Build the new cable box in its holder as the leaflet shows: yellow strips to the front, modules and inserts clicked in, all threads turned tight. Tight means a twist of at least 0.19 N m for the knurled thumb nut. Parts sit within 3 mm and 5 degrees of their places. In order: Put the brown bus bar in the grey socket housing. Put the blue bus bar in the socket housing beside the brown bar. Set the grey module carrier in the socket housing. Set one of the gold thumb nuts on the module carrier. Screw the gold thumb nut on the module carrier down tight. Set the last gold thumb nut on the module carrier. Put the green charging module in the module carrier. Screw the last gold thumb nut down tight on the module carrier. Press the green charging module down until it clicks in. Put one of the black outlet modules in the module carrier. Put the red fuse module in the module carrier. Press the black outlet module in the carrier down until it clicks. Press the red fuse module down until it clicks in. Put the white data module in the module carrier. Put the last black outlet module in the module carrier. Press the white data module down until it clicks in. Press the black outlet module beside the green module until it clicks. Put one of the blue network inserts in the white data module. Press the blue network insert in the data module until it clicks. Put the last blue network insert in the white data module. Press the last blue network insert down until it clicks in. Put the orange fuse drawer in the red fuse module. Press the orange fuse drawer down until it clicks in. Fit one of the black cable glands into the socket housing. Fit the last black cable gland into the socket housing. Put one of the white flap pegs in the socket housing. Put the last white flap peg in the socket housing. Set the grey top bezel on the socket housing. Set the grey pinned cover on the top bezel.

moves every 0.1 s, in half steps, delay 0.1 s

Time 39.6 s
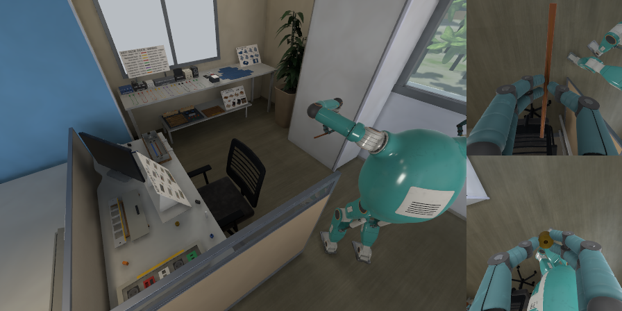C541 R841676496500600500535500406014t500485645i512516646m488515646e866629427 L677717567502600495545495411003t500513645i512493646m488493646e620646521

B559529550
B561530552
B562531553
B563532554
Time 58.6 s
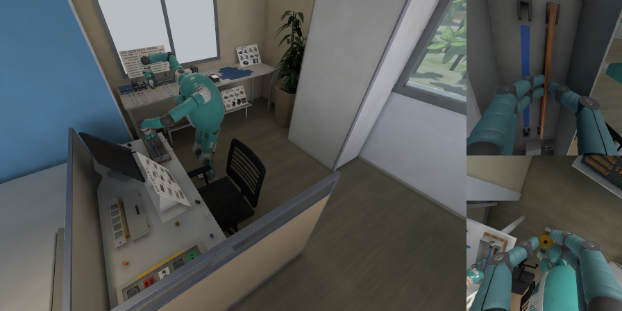C541 R305676709500600500549500587014t500484645i512516646m488515646e342629773 L326758588515598509582482555003t500514644i512494647m488493646e381675551

L500502500
L500504500m500508497
L500504500
L498504499
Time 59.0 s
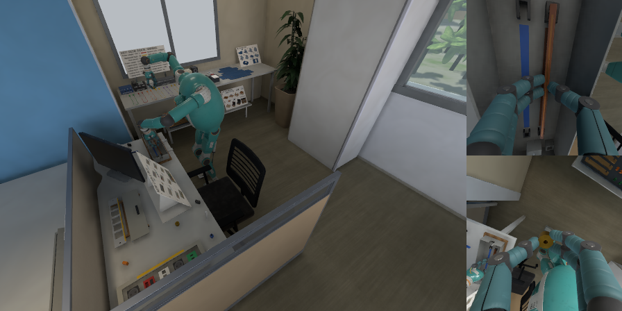C541 R305676709500600500549500587014t500484645i512516646m488515646e342629773 L326758588516598510582481554003t500514644i512494647m488493646e380676551

hold
L500504500
hold
hold
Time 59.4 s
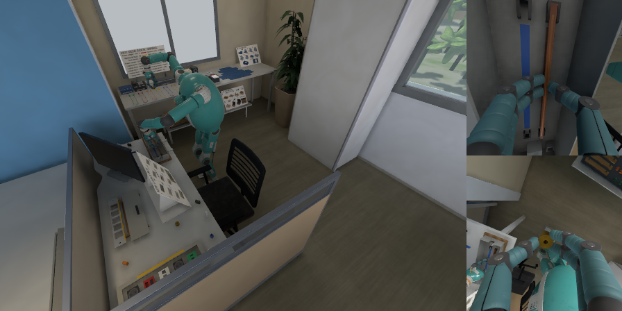C541 R306676709500600500549500587014t500484645i512516646m488515646e342629773 L326759587516598510582481554003t500514644i512494647m488493646e380676552

hold
hold
hold
hold
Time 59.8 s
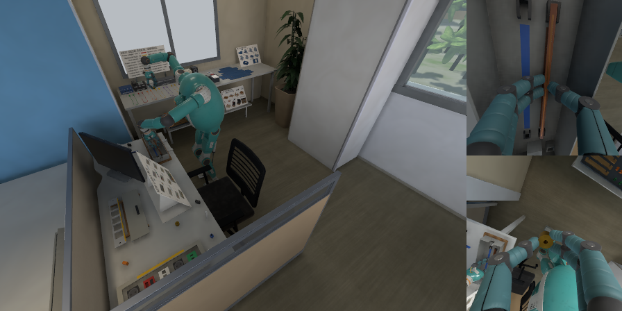C541 R306676709500600500549500587014t500484645i512516646m488515646e342629773 L326759587516598510582481554003t500514644i512494647m488493646e380676552

Lt500495498i500504498m500504498
Lt500499500i500501500m500501500
Lt500501500i500498500m500498500
Lt500502500i500497500m500497500
Lt500503500i500496500m500496500
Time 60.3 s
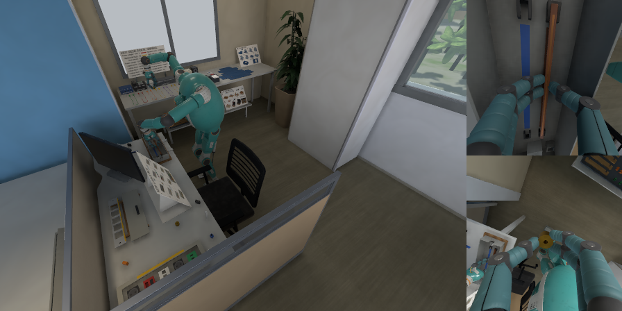C541 R306676709500600500549500587014t500484645i512516646m488515646e342629773 L326759587516598510582481554005t500515645i512493647m488493647e380676552

Lt500505500i500491500m500492500
Lt500506500
Lt500506500
L502500501t500506500m500497500
